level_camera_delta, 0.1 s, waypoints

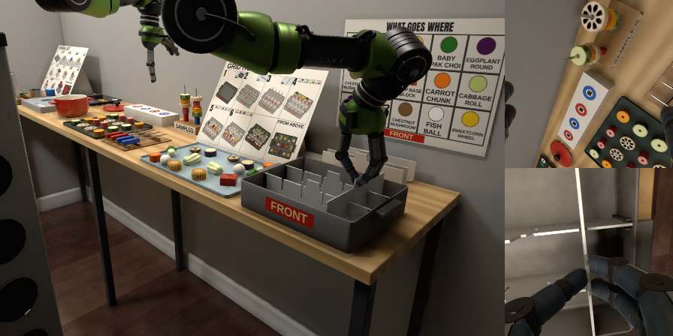R 215 268 687, 6 99 -8, 72 -10 -69, 0, tips 0 -8 145, 12 7 146, -12 7 146. L -307 117 1354, 16 84 52, -36 54 -76, 126, tips 0 75 145, 12 -74 147, -12 -74 147. Base. Camera 369, 0 35 94, 100 -1 0

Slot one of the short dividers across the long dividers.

R500514499500500500500t500510496i500490495m500489495 L500500501499500500500 B499500500
